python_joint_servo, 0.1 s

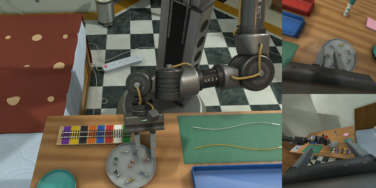R joints 24 44 -14 137 -53 -6 -99, 444 -124 1119, 39 90 -21, 90 -42 -11, 110. L joints 26 30 -47 98 -22 -94 -71, 553 312 813, 45 47 -76, 72 -69 0, 29. Torso joints 796. Camera 842 534 1514, -49 -41 -76, -64 76 0
right.servo_j([0.411, 0.770, -0.252, 2.390, -0.921, -0.100, -1.734])
right.gripper.move(0.110)
left.servo_j([0.461, 0.524, -0.817, 1.708, -0.379, -1.643, -1.238])
left.gripper.move(0.029)
torso.move(0.796)

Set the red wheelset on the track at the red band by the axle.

right.servo_j([0.409, 0.771, -0.251, 2.389, -0.920, -0.098, -1.735])
left.servo_j([0.474, 0.528, -0.863, 1.679, -0.373, -1.614, -1.205])
